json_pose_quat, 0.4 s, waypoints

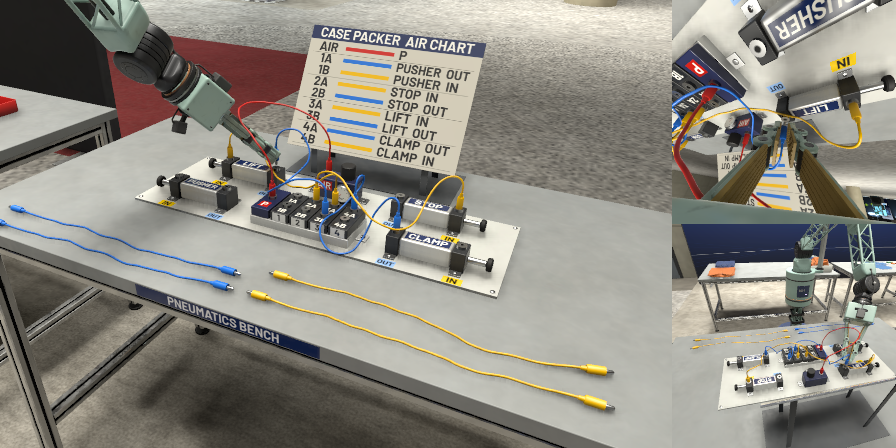R 1121 -124 97, 58 -41 -70, 57 82 0, 12. Camera 128 -725 567, 80 34 -49, 41 -91 3
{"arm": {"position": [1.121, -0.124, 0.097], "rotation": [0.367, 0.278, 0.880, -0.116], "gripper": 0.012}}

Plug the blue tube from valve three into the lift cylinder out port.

{"arm": {"position": [1.121, -0.124, 0.088], "gripper": 0.000}}
